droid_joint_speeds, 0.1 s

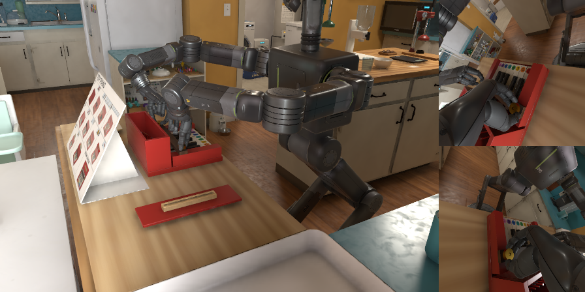R joints 104 45 -106 72 134 -95 -120, 483 -260 952, 10 10 -99, -79 61 -2, 16, tips 11 31 123, 24 62 125, 6 60 123, -10 40 63, -21 39 57. L joints 96 19 -90 79 118 -71 -69, 483 -23 953, 16 0 -99, 52 85 9, 18, tips 16 -31 124, 24 -64 125, 6 -64 125, -9 -40 65, -21 -39 59. Torso joints 263. Base. Camera 835 928 1416, -41 -81 -42, -89 45 1

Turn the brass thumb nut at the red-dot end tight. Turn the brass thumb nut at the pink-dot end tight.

[0.33, 0.52, -0.36, 0.75, 0.02, 1.22, 1.46, 0.99, 0.000, 0.000, 0.000, -0.008, -0.013, 0.001, 0.000, 0.000, 0.000, 0.000, -0.001, -0.011, 0.000, 0.000, 0.000, 0.05, -0.50, -0.08, -0.84, 0.34, -1.02, -1.76, 0.98, -0.003, 0.021, 0.016, -0.001, -0.011, 0.007, 0.004, -0.009, 0.007, 0.000, 0.000, 0.000, 0.000, 0.000, 0.000, 0.001, 0.000, 0.000, 0.00]
